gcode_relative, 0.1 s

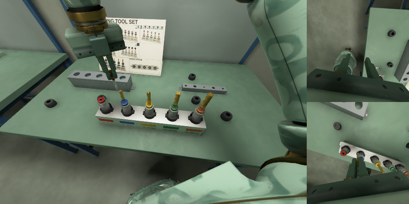R 485 13 227, -1 -1 -100, 13 -99 1, 7. L 431 394 248, 1 0 -100, 81 -59 0, 43. Base. Camera 195 -24 419, 59 -20 -78, -32 -95 0

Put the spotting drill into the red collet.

T1 G91 G1 X-1.1 Y20.7 Z1.6 A0.0 B0.0 C0.0 S0.0
